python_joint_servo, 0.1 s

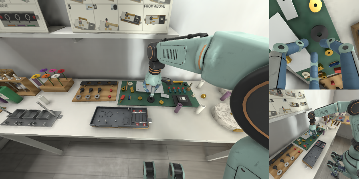R joints -17 9 87 -5 70 -101, 487 131 63, 1 -1 -100, -49 87 -1, 29, tips 0 -23 147, 19 11 146, -19 11 146. Torso joints 22. Base. Head 3 45. Camera 103 214 468, 70 3 -71, 5 -100 0
arm.servo_j([-0.304, 0.156, 1.522, -0.088, 1.223, -1.757])
arm.gripper.move(0.029)
arm.move_thumb(0.000, -0.023, 0.147)
arm.move_index(0.019, 0.011, 0.146)
arm.move_middle(-0.019, 0.011, 0.146)
torso.move(0.022)
base.move(0.000, 0.000, 0.000)
head.move(0.046, 0.791)

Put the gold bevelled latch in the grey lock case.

arm.servo_j([-0.342, 0.188, 1.487, -0.091, 1.218, -1.771])
arm.gripper.move(0.030)
arm.move_index(0.020, 0.012, 0.146)
arm.move_middle(-0.020, 0.012, 0.146)
